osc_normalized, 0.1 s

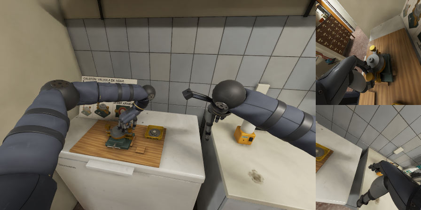R 560 5 222, 0 0 -100, 100 0 0, 96, tips 15 -12 123, 21 106 124, 4 106 125, -13 107 122, -28 104 102. L 523 373 115, 0 0 -100, 67 -74 0, 22, tips 15 -26 125, 24 -61 126, 6 -63 126, -10 -40 66, -21 -39 59. Base. Camera 132 36 555, 78 35 -52, 40 -92 0

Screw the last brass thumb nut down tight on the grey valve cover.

[0.000, 0.000, 0.000, 0.000, 0.000, 0.000, -1.00, 0.000, 0.000, 0.000, 0.000, 0.000, 0.000, 0.000, 0.000, 0.000, 0.000, 0.000, 0.000, 0.000, 0.000, 0.000, 0.000, 0.000, 0.000, 0.002, 0.001, -0.026, 0.90, 0.006, -0.046, -0.013, -0.007, 0.013, -0.004, -0.001, 0.019, -0.004, 0.000, 0.000, -0.006, 0.006, 0.000, -0.013, 0.000, 0.000, 0.000]
